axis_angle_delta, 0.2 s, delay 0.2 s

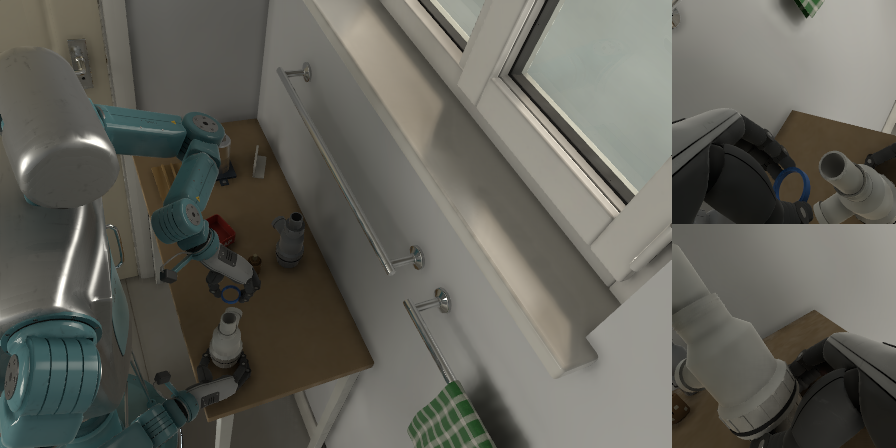R 337 -59 780, 35 88 -31, 93 -37 0, 51, tips 15 12 124, 21 78 125, 4 79 126. L 350 -14 961, 0 0 -100, -94 34 0, 33, tips 15 -22 124, 21 -70 126, 4 -70 125. Base. Camera 184 -605 1949, 34 56 -76, 93 -31 19

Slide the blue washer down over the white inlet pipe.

right position: 0.0 0.0 0.0; rotation: -0.14 -0.90 0.40 0.1; gripper: 3.7; thumb: 0.2 4.1 -1.2; index: -0.1 -2.6 -0.6; middle: 0.0 -1.3 -0.3
left position: -1.1 -4.3 -0.7; rotation: 0.01 -0.01 1.00 4.3; gripper: 1.8; thumb: 0.1 -1.5 -0.3; index: 0.0 0.9 -0.2; middle: 0.0 0.5 -0.1
